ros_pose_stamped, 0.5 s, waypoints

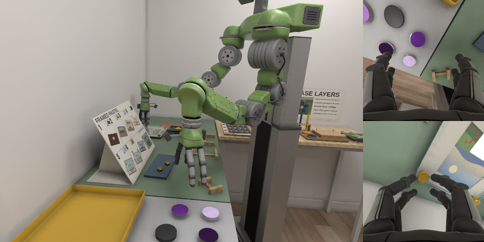R 565 -513 50, 7 2 -100, -22 98 0, 29, tips 19 -22 147, 18 23 146, -18 22 147, -18 -22 147. L 411 392 139, 0 0 -100, 17 -98 0, 126, tips 18 74 147, 18 -74 147, -18 -74 147, -18 74 147. Base. Camera 549 1036 478, -16 -95 -26, -99 15 4
right_pose: {position: {x: 0.5653, y: -0.5134, z: 0.0505}, orientation: {x: -0.111, y: 0.993, z: 0.006, w: 0.035}}
right_gripper: {position: 0.0292}
right_thumb: {thumb_x: 0.0188, thumb_y: -0.0223, thumb_z: 0.1465}
right_index: {index_x: 0.0184, index_y: 0.0228, index_z: 0.1465}
right_middle: {middle_x: -0.0184, middle_y: 0.0219, middle_z: 0.1465}
right_ring: {ring_x: -0.0184, ring_y: -0.0223, ring_z: 0.1466}
left_pose: {position: {x: 0.4115, y: 0.3924, z: 0.1392}, orientation: {x: -0.996, y: -0.087, z: -0.001, w: 0.001}}
left_gripper: {position: 0.1261}
left_thumb: {thumb_x: 0.0184, thumb_y: 0.0740, thumb_z: 0.1466}
left_index: {index_x: 0.0184, index_y: -0.0741, index_z: 0.1465}
left_middle: {middle_x: -0.0184, middle_y: -0.0741, middle_z: 0.1465}
left_ring: {ring_x: -0.0184, ring_y: 0.0741, ring_z: 0.1465}
base: {forward: 0.0000, left: 0.0000, turn_left: 0.000}

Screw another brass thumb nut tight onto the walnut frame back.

right_pose: {position: {x: 0.5522, y: -0.4998, z: 0.0508}, orientation: {x: -0.630, y: 0.776, z: 0.026, w: 0.030}}
right_gripper: {position: 0.0287}
right_thumb: {thumb_x: 0.0188, thumb_y: -0.0224, thumb_z: 0.1466}
right_index: {index_x: 0.0184, index_y: 0.0223, index_z: 0.1473}
right_middle: {middle_x: -0.0184, middle_y: 0.0218, middle_z: 0.1462}
right_ring: {ring_x: -0.0184, ring_y: -0.0211, ring_z: 0.1461}
left_pose: {position: {x: 0.4114, y: 0.3928, z: 0.1391}, orientation: {x: -0.996, y: -0.086, z: 0.003, w: 0.000}}
base: {forward: -0.0001, left: 0.0005, turn_left: 0.000}
